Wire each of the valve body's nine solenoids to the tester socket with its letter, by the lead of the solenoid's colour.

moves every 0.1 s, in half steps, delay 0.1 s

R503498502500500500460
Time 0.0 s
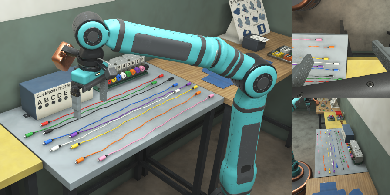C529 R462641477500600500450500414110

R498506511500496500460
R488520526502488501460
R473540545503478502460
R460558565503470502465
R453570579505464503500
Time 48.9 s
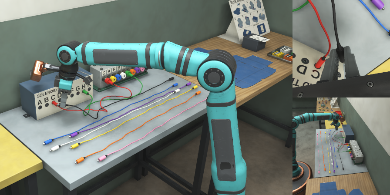C529 R422696572483599499504500400012

R546496565500548500500
R545498567501546498500
R545500567501546498500
R542500568501548498500
R540504567502548501500
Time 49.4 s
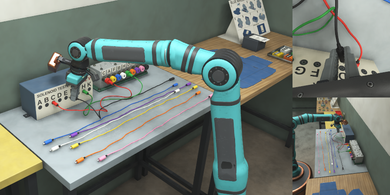C529 R432696588484599505466499406012

R538506567502548501500
R532514568502548501500
R524522566501546498500
R510534554501540498500
R497536538501530498500
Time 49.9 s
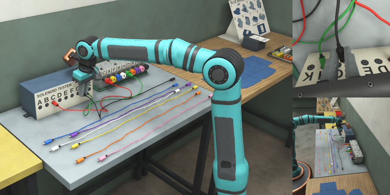C529 R437700601486599510439500421012

R493526522500518500500
hold
hold
hold
R501498498
hold
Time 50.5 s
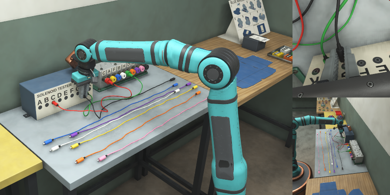C529 R436704605488599511430500428012

R501500498
R499500497
hold
hold
hold
hold
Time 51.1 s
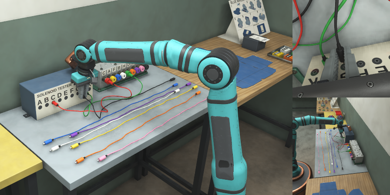C529 R436704604488599511431500428012

R498496503
R495496508500502500500
R490496512
R489496514
R487496513
R487498513502500501500
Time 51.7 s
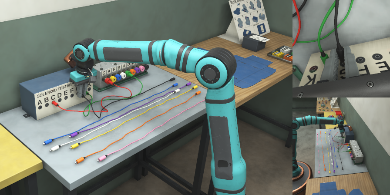C529 R434704606488599511430500429012

R486498515
R486498515
hold
hold
hold
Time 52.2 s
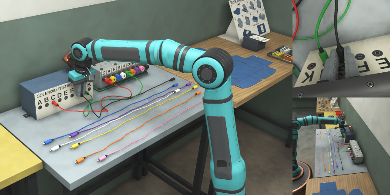C529 R433704608489599511430500429012

R499498502
R504498498
R505498496
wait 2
R504498498500500500510
hold
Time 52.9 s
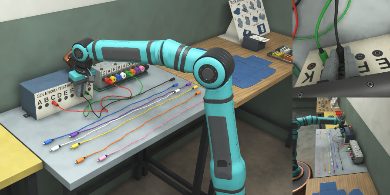C529 R433704608488599512430500429012

hold
hold
R504494498
R511476498500504500500
R524456499500512500500
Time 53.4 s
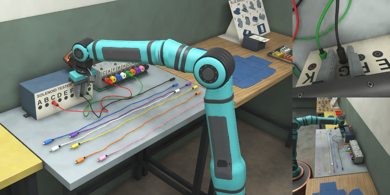C529 R433704607488599512430500429022

R553448518500524500500
R583452542500534500500
R605466563500542500500
R613480575500544500500
R615492579501544498500
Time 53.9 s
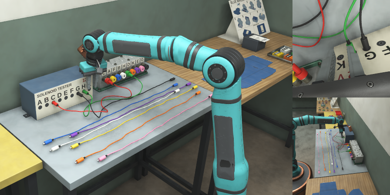C529 R447695614490599514417500445022

R616496582501544498500
R616498582501546498500
R616498582501546498500
R616498582501546498500
R615498584501546498500
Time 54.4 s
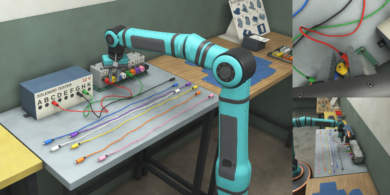C529 R471695632496599516403500475022

R615498584501546498500
R615498584501546498500
R616498582501544498500
R616500582501544498500
R614504581501546498500
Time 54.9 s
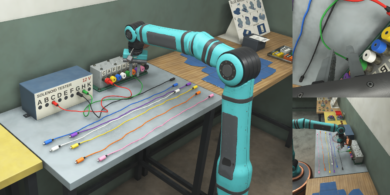C529 R494695650501599517400500508022

R614508581501546498500
R614514581501546498500
R614522578501546498500
R612530577501546498500
R610536576501546498500
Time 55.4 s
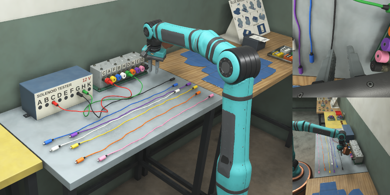C529 R518698667507599515408500540022

R609542575501544498500
R605546570501542498500
R588542559501536498500
R567532543501528498500
R540518526501518498500
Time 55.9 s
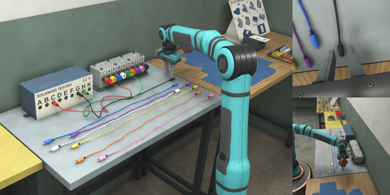C529 R539707682511599513425500566022

hold
hold
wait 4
R502496497
hold
hold
